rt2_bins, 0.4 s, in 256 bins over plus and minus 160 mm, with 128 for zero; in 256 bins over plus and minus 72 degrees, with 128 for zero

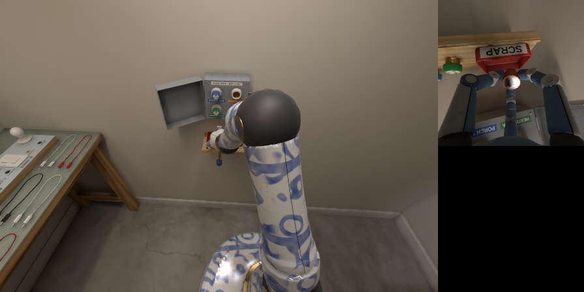R 625 125 74, 74 13 -66, 33 79 52, 26, tips 0 -21 146, 18 11 146, -18 10 145. Base. Camera 19 147 676, 68 -4 -73, -5 -100 0

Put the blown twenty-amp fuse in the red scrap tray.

0 147 125 113 123 145 126 235 128 128 128 128 128 128 128 128 128 128 128 128
